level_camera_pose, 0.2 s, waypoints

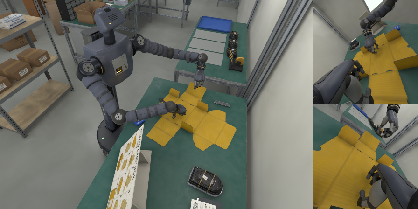R 174 980 830, 5 100 4, 71 -6 70, 22, tips 19 20 110, 17 70 107, 6 43 74, -10 41 66, -21 39 59. L 311 885 1030, -5 99 -16, 21 17 96, 29, tips 16 -16 109, 16 -75 107, 6 -44 74, -10 -40 66, -21 -39 60. Base. Camera 1797, 2 72 69, 100 -2 0
R543745458505600504571494570022t500500500i500500500m500500500r500500500l500500500 L578721508495599484521517596029t500500500i500500500m500500500r500500500l500500500 B500500500

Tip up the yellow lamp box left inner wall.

R538735458507600501569495572019t498504497i500499500m500501500l501500499 L571721499497599486507514599033t499503501i499495502
